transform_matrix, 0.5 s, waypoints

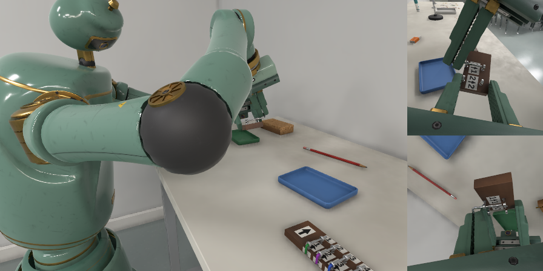R 570 -166 152, 47 31 -83, -88 28 -39, 2. L 546 -144 118, -10 -94 -33, -97 17 -17, 39. Camera 316 -710 295, 18 93 -33, 98 -21 -4
right matrix: -0.111 -0.876 0.470 0.570 -0.909 0.281 0.309 -0.166 -0.403 -0.392 -0.827 0.152; gripper: 0.002
left matrix: -0.210 -0.972 -0.103 0.546 -0.303 0.165 -0.938 -0.144 0.929 -0.166 -0.330 0.118; gripper: 0.039

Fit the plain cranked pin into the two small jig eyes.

right matrix: -0.111 -0.876 0.470 0.565 -0.909 0.281 0.309 -0.166 -0.403 -0.393 -0.827 0.151; gripper: 0.000
left gripper: 0.029
